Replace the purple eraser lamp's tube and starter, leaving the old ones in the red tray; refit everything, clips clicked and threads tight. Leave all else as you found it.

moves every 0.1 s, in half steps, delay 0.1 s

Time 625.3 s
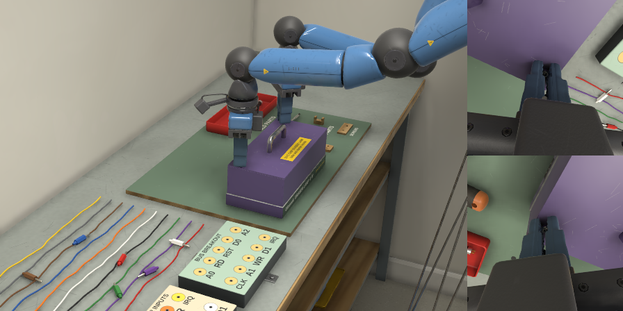C526 R536686677500600500525500403008e615642679 L509686617500600500493500400007e584611593

R502500499499500498508 L501500502500500500508
R502500499500498500500
hold
hold
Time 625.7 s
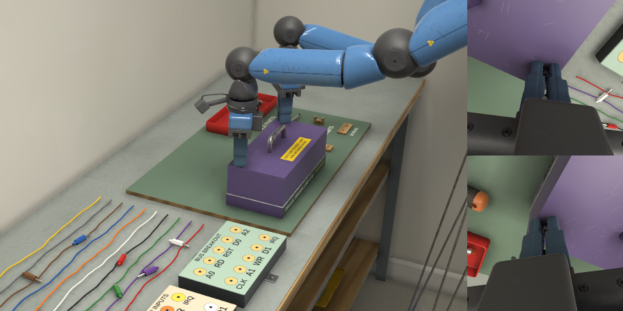C526 R536686677500600500525500403012e615642679 L509686617500600500493500400013e584611593

hold
R500500500500488500500 L502500499500488500500
R500500500500446500500 L502500499500444500500
R500498500500404500500 L500500500500402500500
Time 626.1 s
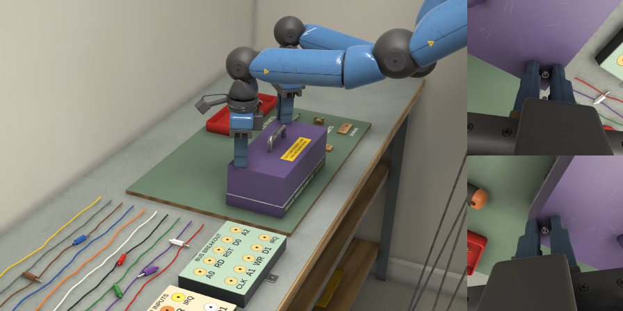C526 R536686677500600500534500406016e615642679 L509686617500600500502500400015e584611593

R500498500500386500500 L499500498500386500500
R500500500500384500500 L499500498500384500500
R500500500500384500500 L499498498500384500500
R500500500500384500500 L500498500500384500500
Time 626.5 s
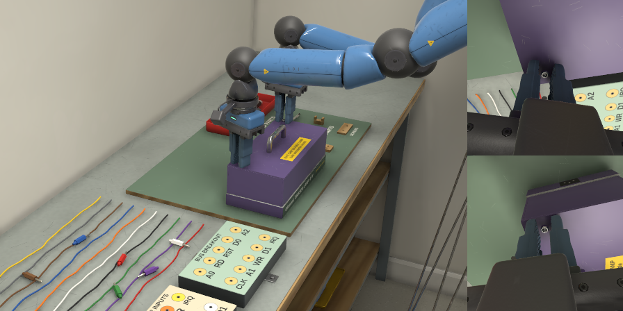C526 R537686677500600500593500464016e615642679 L509686617500600500578500437015e584611593

R500500500500384500500 L500500500500384500500
R501498502500384500500 L502500499500384500500
R501498502502384499500 L502498499500384500500
R500500500502384499500 L501498502500384500500
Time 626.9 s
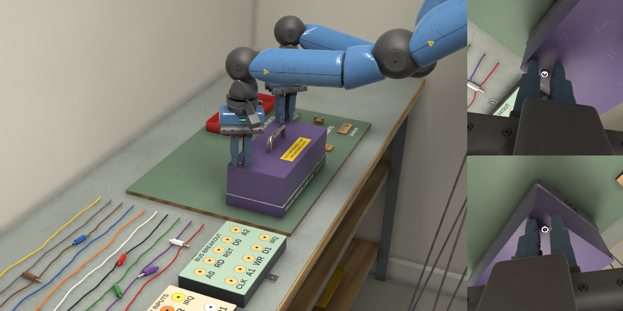C526 R537686677500600500586500550016e615642679 L509686617500600500598500521015e584611593

R499500498500384500500 L500500500500384500500
R500498500500384500500 L500500500500384500500
R500498500500384500500 L500498500500384500500
R502500499500384500500 L500498500500384500500
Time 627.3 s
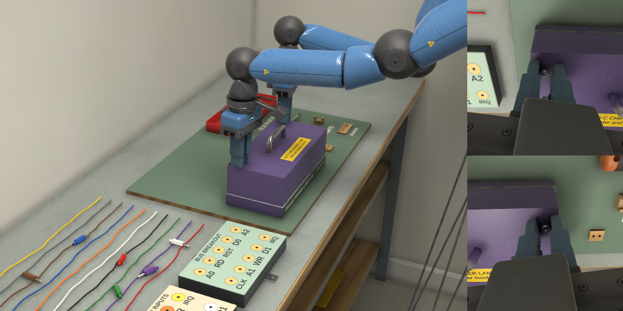C526 R536686677500600500515500599016e615642679 L509686617500600500545500589015e584611593

R502500499500384500500 L500500500500384500500
R500498500500384500500 L500500500500384500500
R500498500500384500500 L500498500500384500500
R501500502502384499500 L500498500500384500500
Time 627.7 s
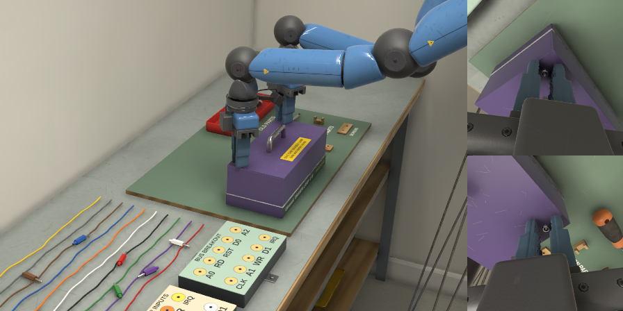C526 R536686677500600500432500574016e615642679 L509686617500600500459500591015e584611593

R501500502502384499500 L502500499500384500500
R500500500500384500500 L503500500500384500500
R500498500500382500500 L501500502500384500500
R502498499500384500500 L500500500500384500500
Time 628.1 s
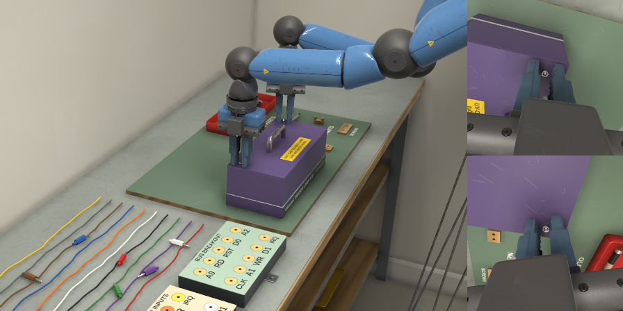C526 R536686677500600500400500493016e615642679 L509686617500600500403500525015e584611593

R500500500500384500500 L500498500500384500500
R500500500500384500500 L500498500500382500500
R500498500500384500500 L500500500500384500500
R500498500500394500500 L500500500498396501500
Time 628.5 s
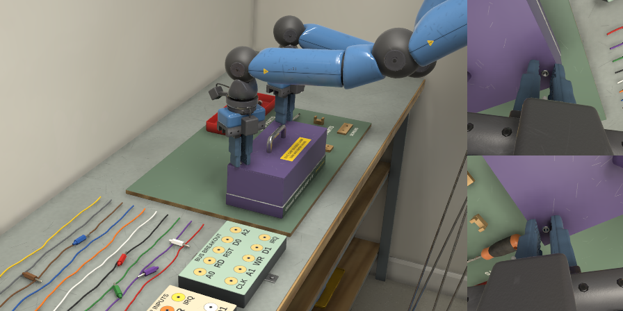C526 R536686677500600500443500418016e615642679 L509686617500600500420500440015e584611593

R500500500500438500500 L500498500498438501500
L503500500500480500500
R502500499500498500500 L502500499
hold
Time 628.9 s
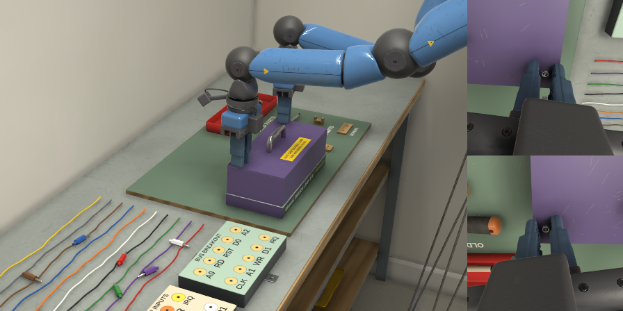C526 R536686677500600500478500402016e615642679 L509686617500600500449500414015e584611593

R500500500500500500484 L500498500500500500484
hold
hold
hold
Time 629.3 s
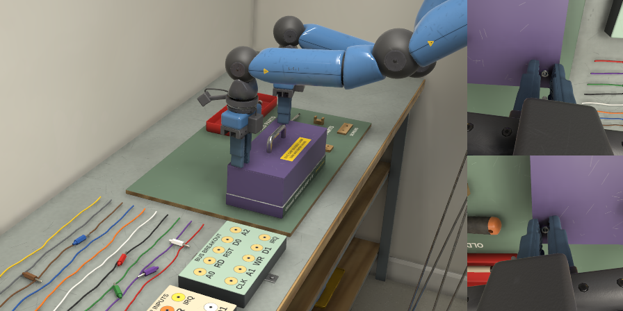C526 R536686677500600500478500402009e615642679 L509686617500600500449500414015e584611593

L500500500
hold
R500498500500512500500 L500500500500512500500
R500498500500554500500 L500500500500552500500
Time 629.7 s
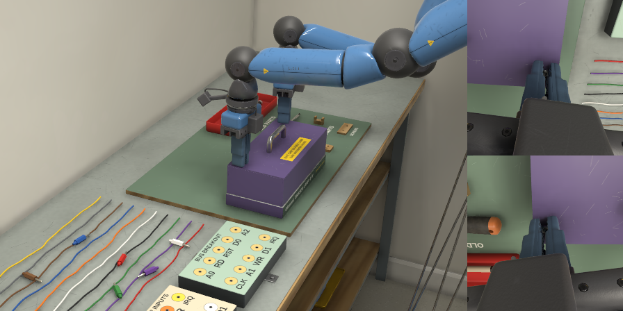C526 R536686677500600500477500403008e615642679 L509686617500600500448500415007e584611593

R500498500498596501500 L500500500501590502500
R500498500500614500500 L500500500501604502500
R500498500500616500500 L501500502500606500500
R501498502500616500500 L501500502500608500500
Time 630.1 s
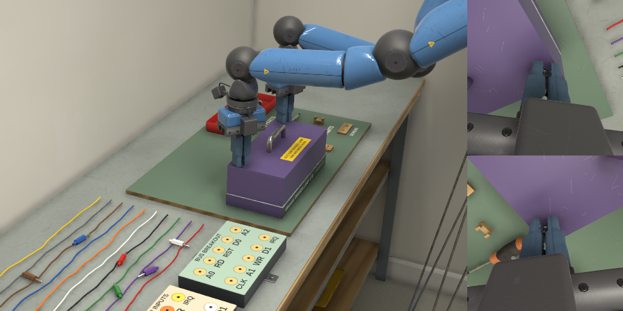C526 R536686677500600500419500442008e615642679 L509686617500600500406500466007e584612593

R501498502500616500500 L501500502500608500500
R503498500500616500500 L501500502500608500500
R503498500500616500500 L501500502500608500500
R503498500500616500500 L501500502500608500500
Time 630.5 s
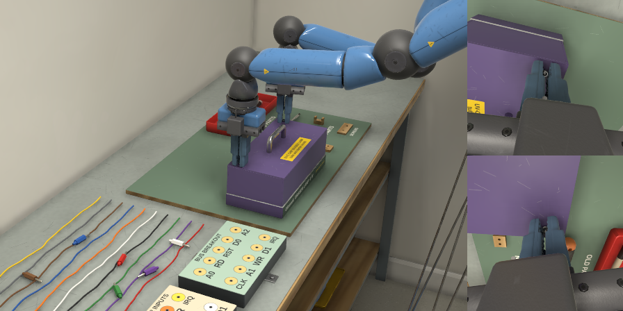C526 R536686677500600500404500527008e615642679 L509686617500600500411500546007e584612593

R503498500500618500500 L501500502500608500500
R503498500500618500500 L501502502500608500500
R503498500500616500500 L501502502500608500500
R503498500499616498500 L501502502500608500500
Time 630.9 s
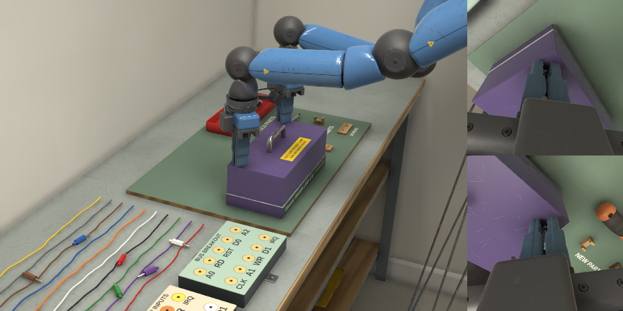C526 R536686677499600500461500592008e615642679 L509686617500600500474500597007e584611593

R503498500499616498500 L501502502500608500500
R503498500500616500500 L501502502500608500500
R503500500500616500500 L501502502500608500500
R503500500499616498500 L501502502500608500500
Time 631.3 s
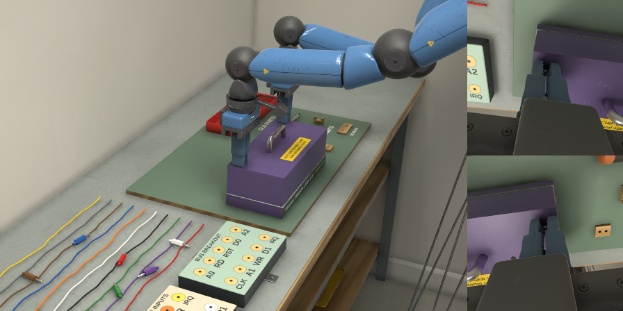C526 R536686677499600500547500588008e615642679 L509686617500600500554500584007e584611593

R503500500499616498500 L501502502500608500500
R502500499499616498500 L501502502500608500500
R502500499500616500500 L500502500500608500500
R502500499500616500500 L500502500500608500500
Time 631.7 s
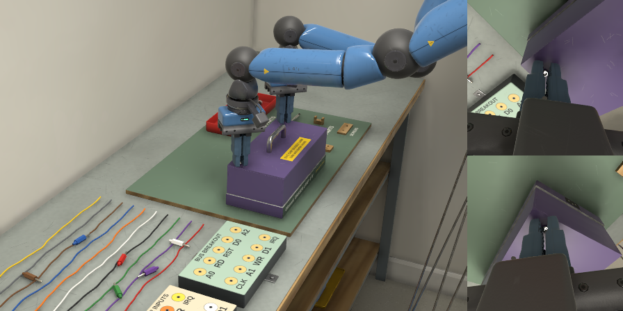C526 R536686677500600500598500519008e615642679 L509686617500600500599500517007e584611593

R502500499499618498500 L501502502500608500500
R502500499499616498500 L500502500500608500500
R502500499500616500500 L500502500500608500500
R502500499500616500500 L500502500500608500500
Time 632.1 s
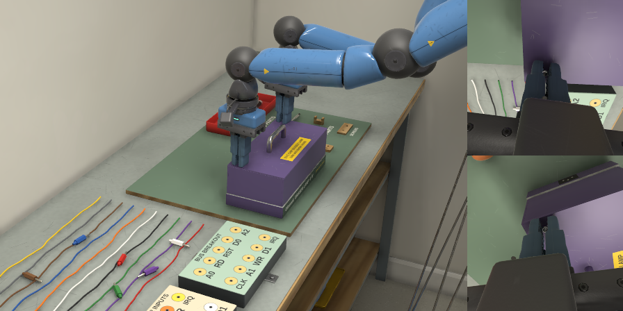C526 R536686677500600500576500435008e615642679 L509686617500600500579500439007e584611593

R502500499499606498500 L500500500500608500500
R502500499499562498500 L500500500500608500500
R502500499500520500500 L500500500500598500500
L500500500500558500500
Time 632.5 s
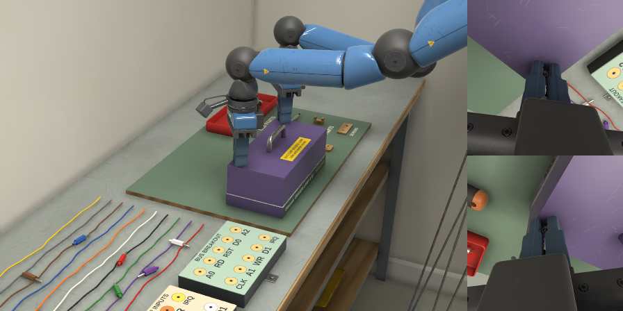C526 R536686677500600500525500403008e615642679 L509686617500600500509500400007e584611593

hold
hold
R502500499499498498540 L500500500500500500540
R502500499499498498540 L500500500500500500540
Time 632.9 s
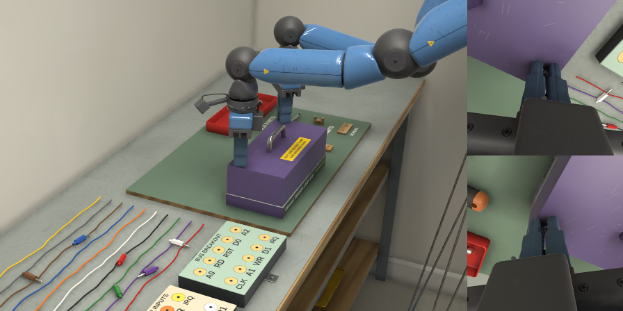C526 R536686677500600500525500403008e615642679 L509686617500600500493500400007e584611593

R502500499500500500540 L500500500500500500540
R502500499500500500540 L500500500500500500540
R498500501500500500527 L500500500500500500540
L500502500500500500534
